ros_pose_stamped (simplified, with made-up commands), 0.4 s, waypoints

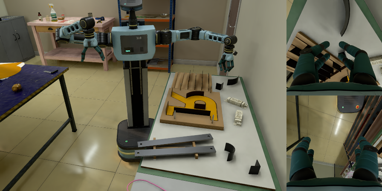R 336 -269 326, 0 0 -100, 0 100 0, 112, tips 19 -66 131, 19 66 131, -19 66 131, -19 -66 131. L 202 678 138, 1 -1 -100, 91 42 0, 21, tips 18 19 131, 19 -19 131, -19 -19 131, -19 19 131. Base. Camera 1653 -3 794, -86 3 -50, 6 100 -3
right_pose: {position: {x: 0.3364, y: -0.2687, z: 0.3261}, orientation: {x: 0.000, y: -1.000, z: 0.000, w: 0.001}}
right_gripper: {position: 0.1117}
right_thumb: {thumb_x: 0.0186, thumb_y: -0.0659, thumb_z: 0.1311}
right_index: {index_x: 0.0186, index_y: 0.0657, index_z: 0.1312}
right_middle: {middle_x: -0.0186, middle_y: 0.0657, middle_z: 0.1312}
right_ring: {ring_x: -0.0186, ring_y: -0.0657, ring_z: 0.1312}
left_pose: {position: {x: 0.2025, y: 0.6784, z: 0.1378}, orientation: {x: 0.539, y: 0.843, z: -0.004, w: 0.005}}
left_gripper: {position: 0.0213}
left_thumb: {thumb_x: 0.0184, thumb_y: 0.0187, thumb_z: 0.1311}
left_index: {index_x: 0.0186, index_y: -0.0188, index_z: 0.1310}
left_middle: {middle_x: -0.0186, middle_y: -0.0191, middle_z: 0.1315}
left_ring: {ring_x: -0.0186, ring_y: 0.0187, ring_z: 0.1311}
base: {forward: 0.0000, left: 0.0000, turn_left: 0.000}

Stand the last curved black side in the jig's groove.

right_pose: {position: {x: 0.3362, y: -0.2688, z: 0.3261}, orientation: {x: 0.000, y: -1.000, z: 0.000, w: 0.001}}
left_pose: {position: {x: 0.1757, y: 0.7192, z: 0.1335}, orientation: {x: 0.518, y: 0.855, z: -0.002, w: 0.001}}
left_gripper: {position: 0.0208}
left_thumb: {thumb_x: 0.0184, thumb_y: 0.0187, thumb_z: 0.1310}
left_index: {index_x: 0.0186, index_y: -0.0186, index_z: 0.1309}
left_middle: {middle_x: -0.0186, middle_y: -0.0192, middle_z: 0.1314}
left_ring: {ring_x: -0.0186, ring_y: 0.0188, ring_z: 0.1310}
base: {forward: 0.0001, left: 0.0000, turn_left: 0.000}
